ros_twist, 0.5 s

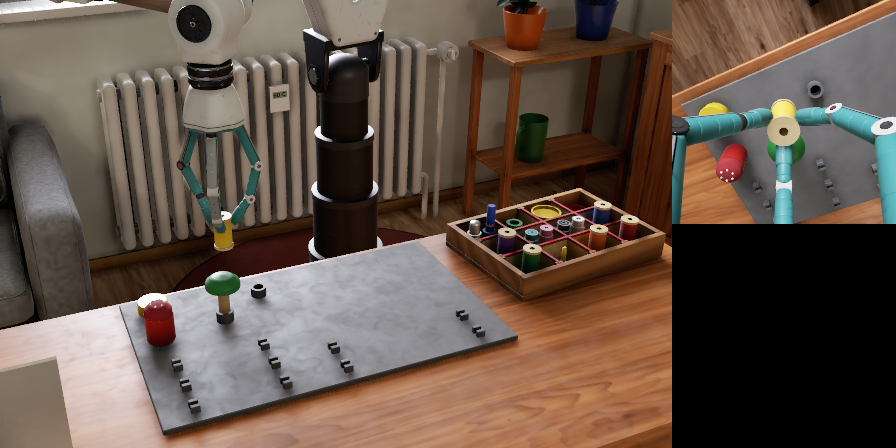R 388 -439 978, 1 0 -100, 87 50 1, 22, tips 0 -18 199, 15 9 199, -15 9 199. Base. Camera 1405 -831 1534, -77 44 -46, 50 87 -1

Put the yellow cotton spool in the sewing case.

twist: {linear: {x: 0.086, y: 0.218, z: 0.040}, angular: {x: 0.00, y: 0.00, z: 0.00}}
gripper: {position: 0.008}
thumb: {thumb_x: 0.000, thumb_y: -0.002, thumb_z: 0.001}
index: {index_x: 0.003, index_y: 0.002, index_z: 0.001}
middle: {middle_x: -0.003, middle_y: 0.001, middle_z: 0.002}
cmd_vel: {linear: {x: 0.000, y: 0.000}, angular: {z: 0.000}}
